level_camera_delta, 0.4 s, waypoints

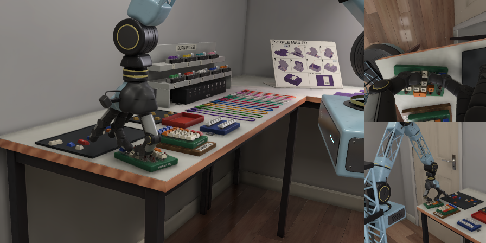R -105 315 947, -1 100 1, -74 -1 68, 14, tips 0 -20 157, 30 125 157, 0 18 160, -30 125 157. Camera 340, 1 24 97, 100 -4 0

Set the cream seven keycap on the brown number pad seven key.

R500501500500500500492t500503501i500499500m500495501r500500500
